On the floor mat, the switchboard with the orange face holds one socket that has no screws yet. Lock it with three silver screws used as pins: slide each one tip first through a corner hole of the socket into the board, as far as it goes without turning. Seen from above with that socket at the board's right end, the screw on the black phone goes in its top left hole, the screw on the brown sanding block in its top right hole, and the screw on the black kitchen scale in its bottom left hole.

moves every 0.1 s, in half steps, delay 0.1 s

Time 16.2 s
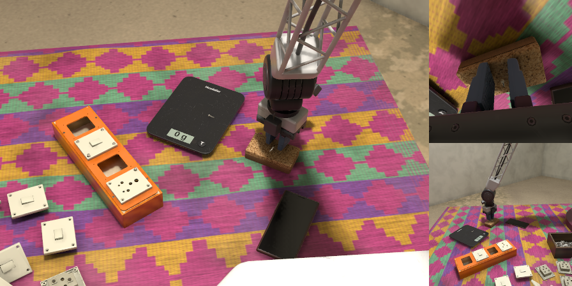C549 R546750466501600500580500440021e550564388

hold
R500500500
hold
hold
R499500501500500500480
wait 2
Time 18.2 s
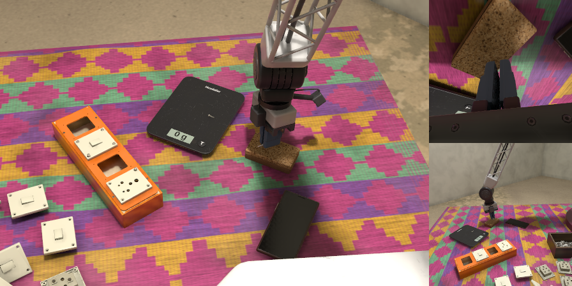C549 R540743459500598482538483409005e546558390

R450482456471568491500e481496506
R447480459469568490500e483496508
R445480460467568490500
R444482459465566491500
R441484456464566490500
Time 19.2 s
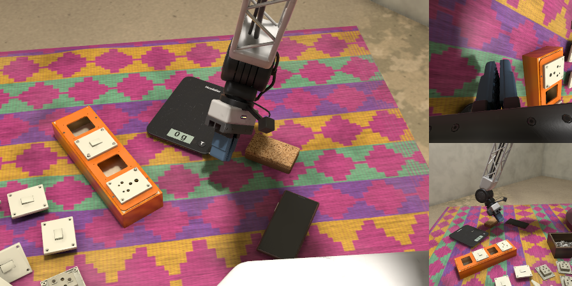C549 R511732438472576441431441457005e536556395

R435484467451554485500
R435486470448554485500
R438488470444550483500
R439488474444548483500
R442492477441544483500
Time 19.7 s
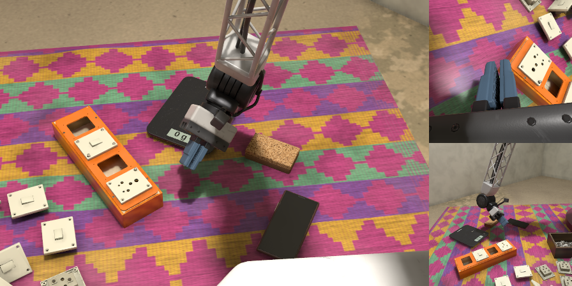C549 R494728429451553431416449521005e531561397

R444494480440542484500
R451500482437538484500
R460504485438536486500
R472506493451528490500e497546497
R485508498468518494500
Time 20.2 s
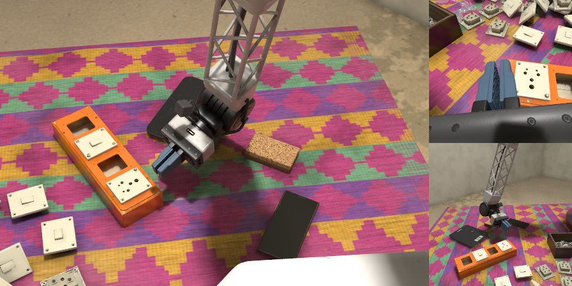C549 R481727424432525431427487568005e528570400

R493506501485508498500
hold
hold
R503500500500500500500
R501500499
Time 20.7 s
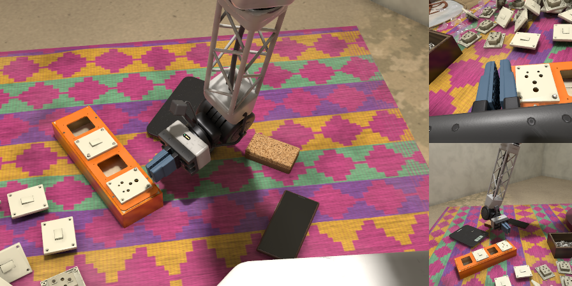C549 R479728424427516434433500574005e528575399

R500500500
R497502503
R486516518
R477532529
R482534522500502500500
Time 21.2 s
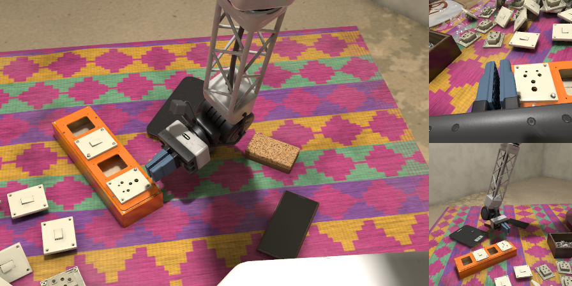C549 R478729426427516434433500574005e527577399

R492526510
R500514503
hold
R500500500
hold
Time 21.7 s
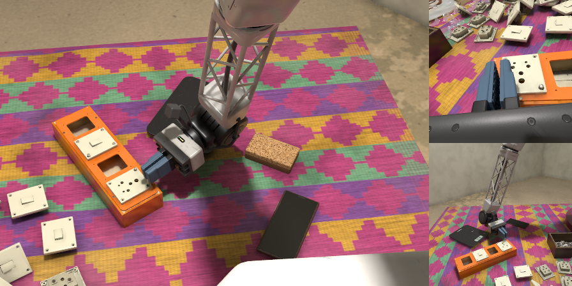C549 R476735429426516434434500575005e526584398

hold
R499502501
R499504501
R500508500
R500508500
hold
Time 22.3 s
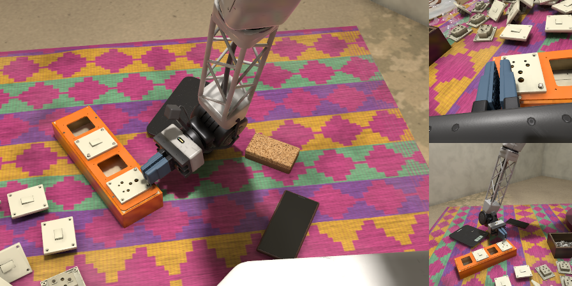C549 R476736429426516434433500575005e526585398

hold
R500502497
hold
hold
hold
R499502499
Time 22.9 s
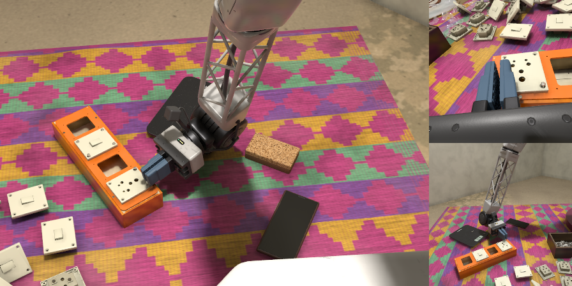C549 R476736428426516434434500575005e526586398

R500506497
R500510497
R499510499
R499506499
hold
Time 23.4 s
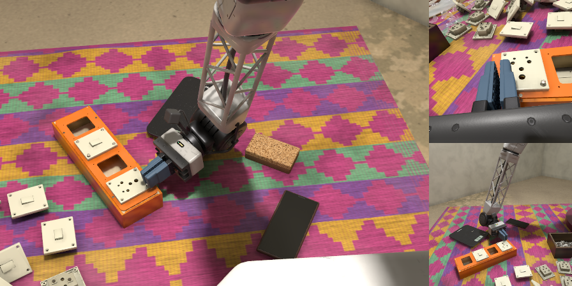C549 R475738428426516434434500575005e526587397

R500502500
hold
hold
R500502500500500500510
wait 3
R499494501
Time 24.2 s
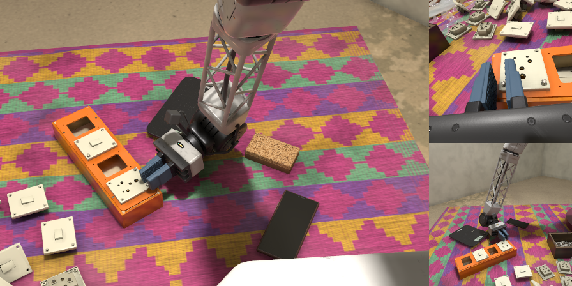C549 R475738428426516434434500575015e526588397

R500486500
R502478509499498487500
R505476520496496466500
R511478539496496445508
R517486555498498432500
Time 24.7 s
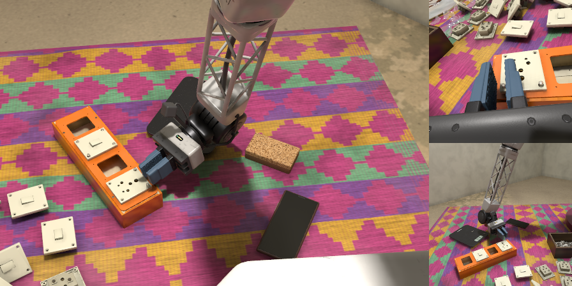C549 R476735430429523433433508574015e525581400

R525494569501504426513e491436519
R531502579504510424500
R535508587510518424518
R538514593515522427500
R542518594521528430506
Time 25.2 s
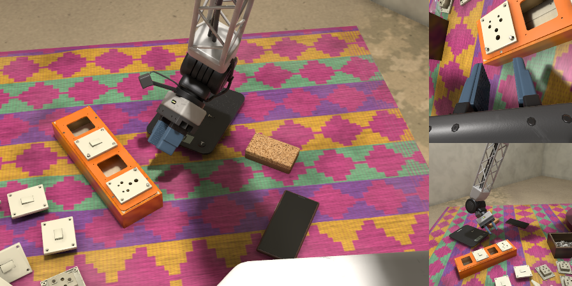C549 R482734448453563438456544578033e523565405

R545522597526534436500
R546524601530538441500
R549528602534542445500
R549528602541546453500e500506500
R548532594545548460500
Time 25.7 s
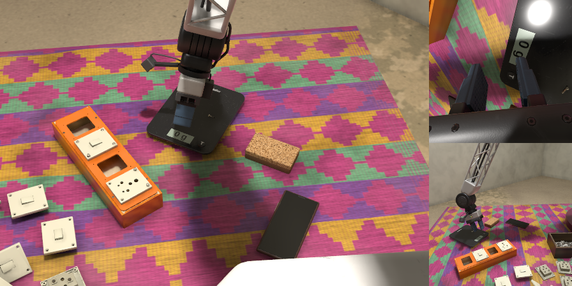C549 R494739474482592466508536593039e522561409

R538530578541544471500
R526528552532534482500
R516520526520520490500
R507510510510508496500
hold
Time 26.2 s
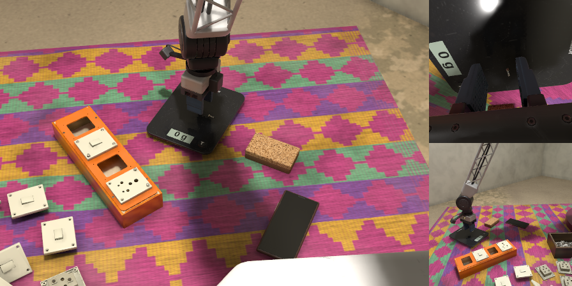C549 R502746491499600499544502590039e522565408

hold
hold
hold
R506516500500500500482
R510530502
R510532499
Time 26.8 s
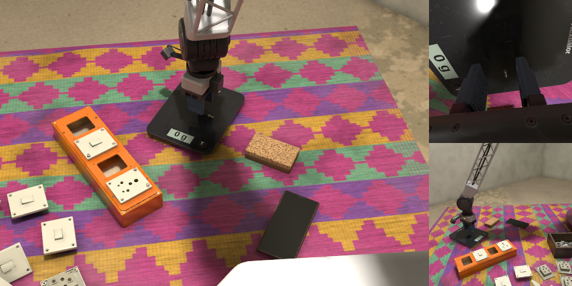C549 R503747491499600500545500589039e522566408

R504522502501498499500
R500518500
R500514497
R499504501
hold
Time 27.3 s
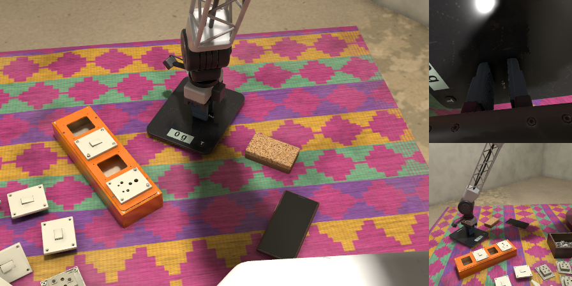C549 R504753491499600501544500590021e523572407

R500500500
hold
hold
R500500500500500500480
hold
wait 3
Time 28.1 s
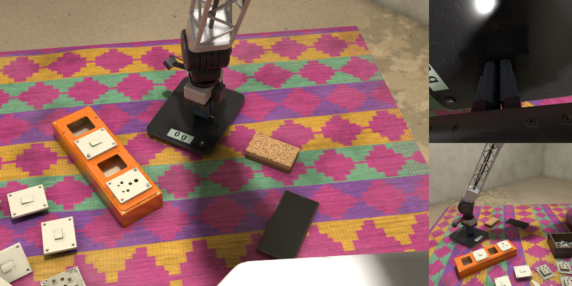C549 R504753491499600501544500590005e523572407

hold
hold
hold
R497488497505510506500
R492474494512522511500
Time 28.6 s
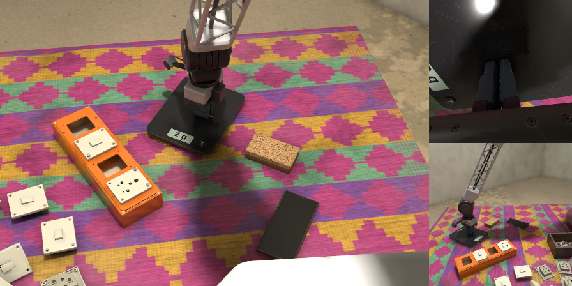C549 R504753491499600501545500590005e523572407

R482462486520538517500e497434500
R476462476527550521500
R472462469530554519500
R468466464530554516500
R462466458532554514500
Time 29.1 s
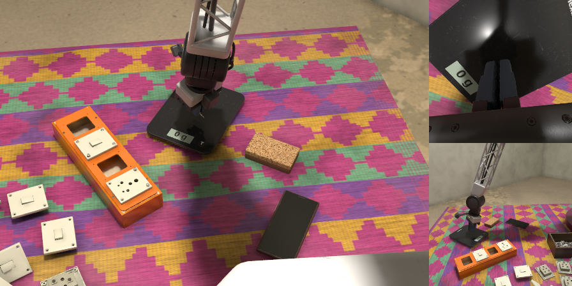C549 R498744486489596525576492565005e522558405

R456468448536558510500
R451466442539562508500e435472437
R445468436541564504500e418476448
R445470433541564501500
R443472431541564495500
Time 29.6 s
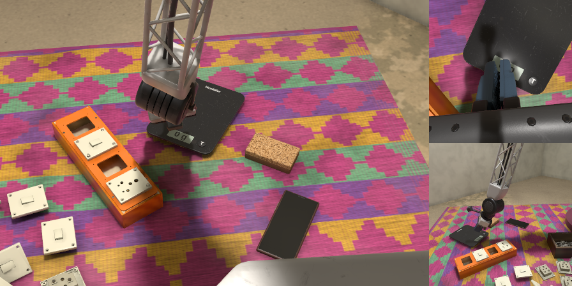C549 R486735471505581558598486512005e509550388

R440474430543562491500
R437476427543562488500
R437480430543562485500
R438482432542562484500
R443488433541562482500
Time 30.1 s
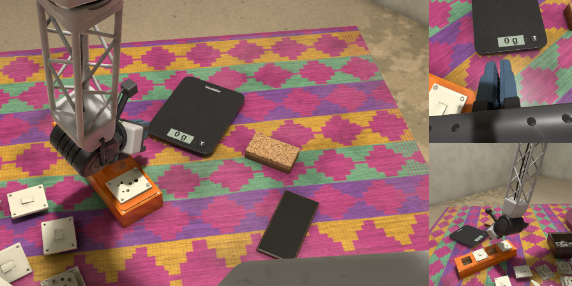C549 R472729453548553570586485452005e481554375

R444490438538562482500
R448494445534564480500e447590459
R456500454531562480500e480610451
R466506463525556483500e499610460
R479508476518542487500e498582486
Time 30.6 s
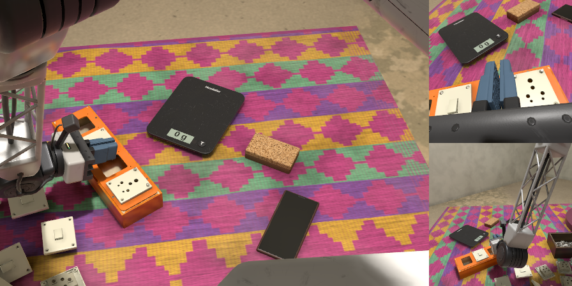C549 R459727438587523543545496411005e465574362

R488508489512528492500
R494506497504514496500
hold
hold
hold
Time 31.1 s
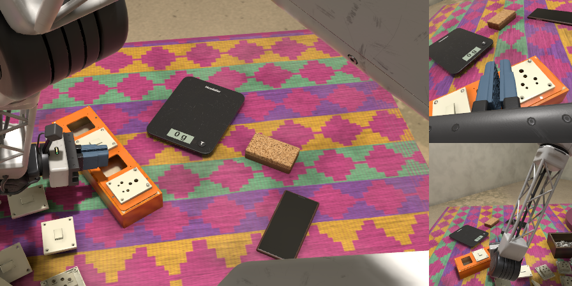C549 R457728435595516528529500404005e465587361

hold
hold
R505516479
R509532459
R509536465
R503526489
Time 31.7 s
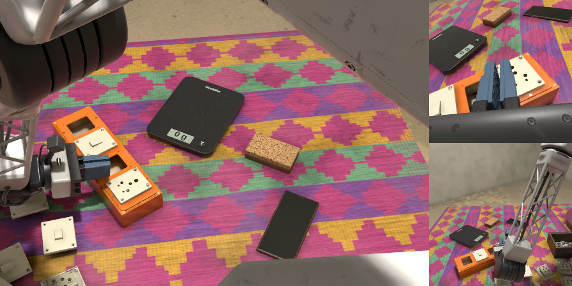C549 R458732430595516528529500404005e465588359

R500514500
hold
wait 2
R500502500
R500504500
R500508500
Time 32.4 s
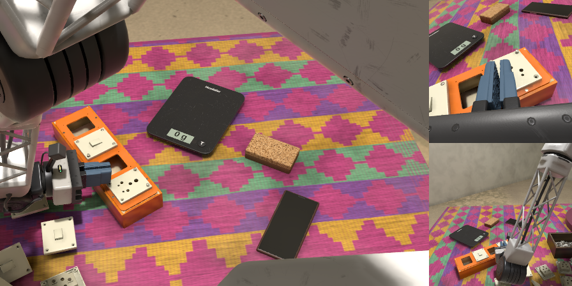C549 R458735430595516528529500404005e465592358

R500508500
hold
hold
R500500500
hold
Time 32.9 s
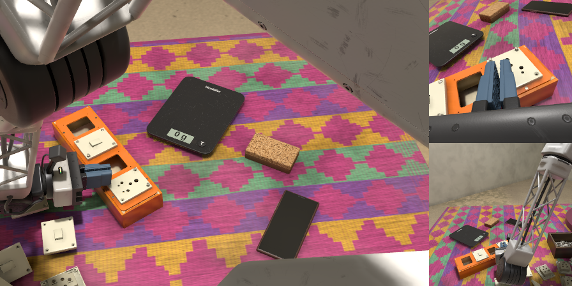C549 R458736430595516528529500404005e465593358

hold
R499502501
R499506501
R499510501
R500510500
R500506500
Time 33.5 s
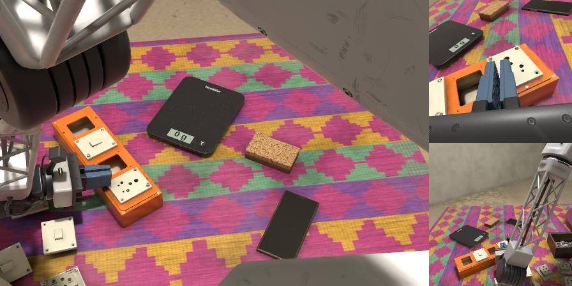C549 R458737430595516528529500404005e465595358

hold
hold
hold
R501506499
R501504499
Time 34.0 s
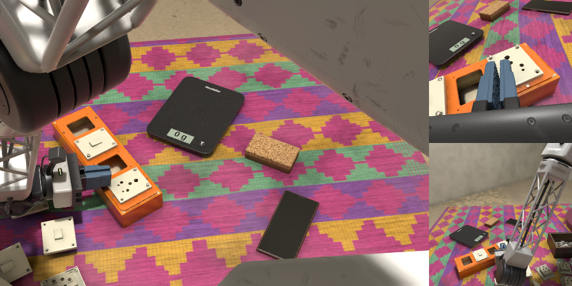C549 R458737430595516528529500404005e465595358

R501500499
R501496499
hold
R499498499
R500504497
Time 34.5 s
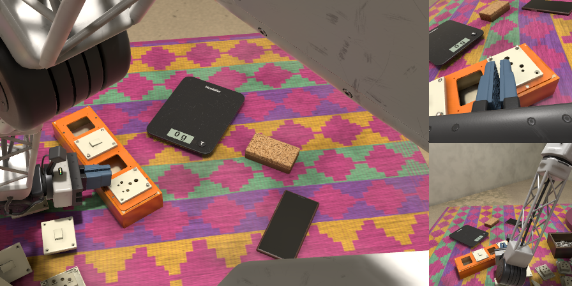C549 R458737430595516528529500404005e465594358

R500508500
hold
R500504500
hold
hold
R500504497
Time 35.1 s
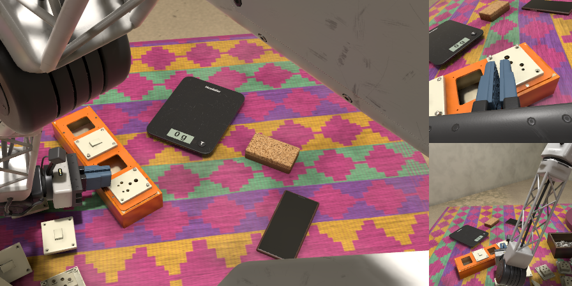C549 R458738430595516528529500404004e465595358

hold
R500500497
R501496499
hold
R500498503
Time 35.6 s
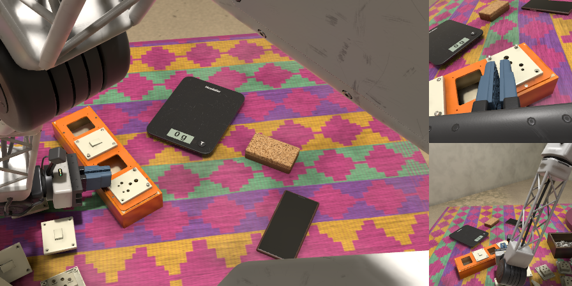C549 R458737430595516528529500404004e465595358

R500504503
R499508501
hold
hold
hold
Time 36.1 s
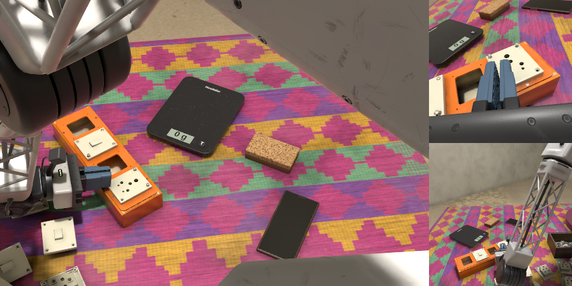C549 R458738430595516528529500404004e465596358

R500500500500500500510
hold
hold
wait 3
R500496500
R500488500
